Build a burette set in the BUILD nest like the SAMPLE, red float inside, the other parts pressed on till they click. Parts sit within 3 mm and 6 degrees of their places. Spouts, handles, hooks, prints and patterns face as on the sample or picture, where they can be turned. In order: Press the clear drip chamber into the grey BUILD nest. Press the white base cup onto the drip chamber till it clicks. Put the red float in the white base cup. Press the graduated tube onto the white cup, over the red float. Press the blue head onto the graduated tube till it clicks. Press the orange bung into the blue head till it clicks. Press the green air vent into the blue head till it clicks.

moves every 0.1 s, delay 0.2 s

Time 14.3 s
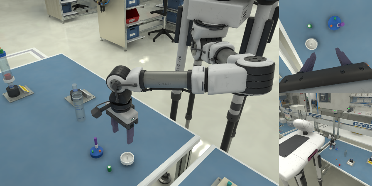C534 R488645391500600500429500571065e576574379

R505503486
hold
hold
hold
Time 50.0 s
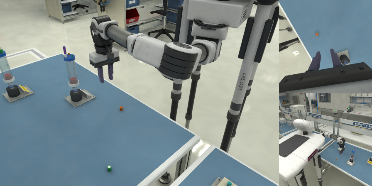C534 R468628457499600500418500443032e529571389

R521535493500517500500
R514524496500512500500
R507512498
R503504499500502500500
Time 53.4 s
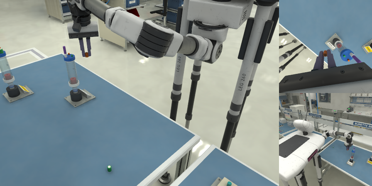C534 R444598468500600500403500477012e510559408

R467493514
R478513509
R489523503
R496523500
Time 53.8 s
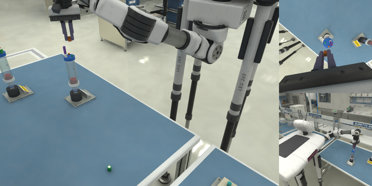C534 R428586475500600500403500477012e499555425

R500514500
R500506500
hold
hold
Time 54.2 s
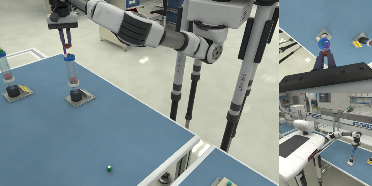C534 R425595476500600500403500476012e497559425

R501504499
R501508498
R501510498
R501510498
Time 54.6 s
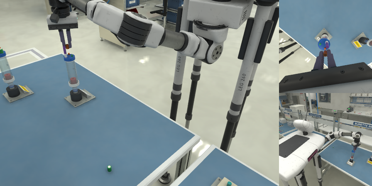C534 R425595476500600500403500476012e497559425

R500509499
R500509500
R500509500
R500509499
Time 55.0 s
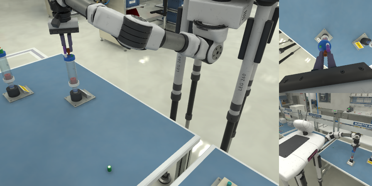C534 R426599475500600500403500476012e497561423

R499512499
R499516498
R499519497
R498522496
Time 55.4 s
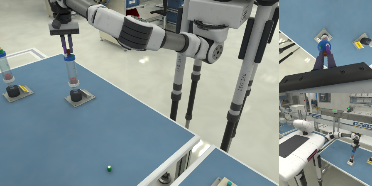C534 R426600475499600500403499477012e497561423

hold
R499516498
hold
hold
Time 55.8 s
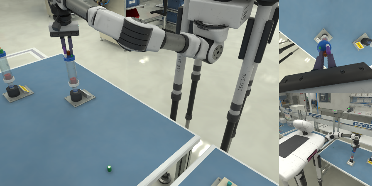C534 R426602475499600500403499476012e497562422

R499509498
R500503499
R500500500
R501498500
hold
